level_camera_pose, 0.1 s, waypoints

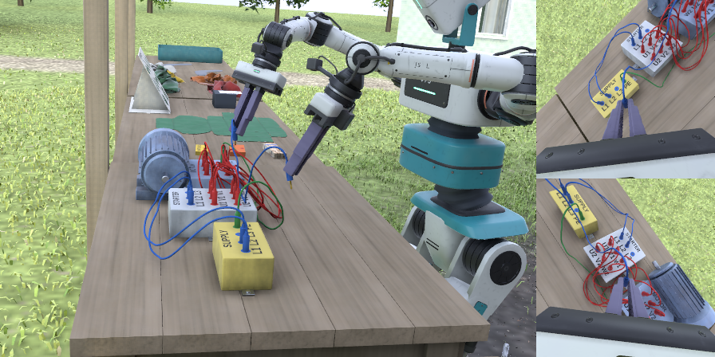R -55 332 1524, -33 90 -28, -83 -14 54, 11. L 74 333 1200, -45 89 7, 43 15 89, 11. Base. Camera 1369, 2 29 96, 100 -7 0
R486583631467590472417486554011 L519583550455589507543515589011 B500500500

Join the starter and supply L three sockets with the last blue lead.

R473583621459582459422492563000 L505584548443581513533508594000
